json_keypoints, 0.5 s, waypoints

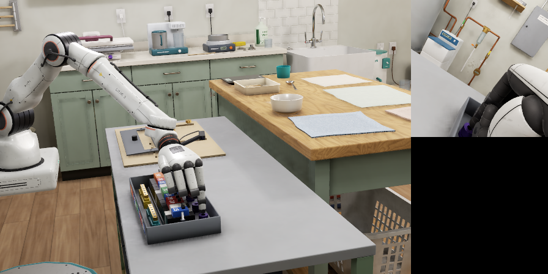R 587 -629 50, 13 -43 -89, 5 -90 44, 0, tips 30 62 114, 25 68 177, 9 62 105, -14 57 94, -32 55 85. Base. Camera 339 -1883 605, 20 94 -27, 97 -23 -5
{"arm": {"points": [572.2, -576.7, 157.3, 586.9, -619.7, 45.8, 587.9, -637.6, 54.7], "thumb": [30.3, 62.2, 114.1], "index": [24.7, 68.2, 176.9], "middle": [8.7, 61.6, 105.3], "ring": [-13.9, 57.2, 93.7], "little": [-31.8, 54.9, 84.8]}, "base": [0.0, 0.0, 0.000]}

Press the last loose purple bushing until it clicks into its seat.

{"arm": {"points": [573.8, -577.2, 141.4, 588.4, -620.1, 29.8, 589.5, -638.1, 38.6], "index": [23.9, 68.2, 176.8], "middle": [8.6, 61.4, 105.6], "little": [-31.1, 55.5, 84.7]}}
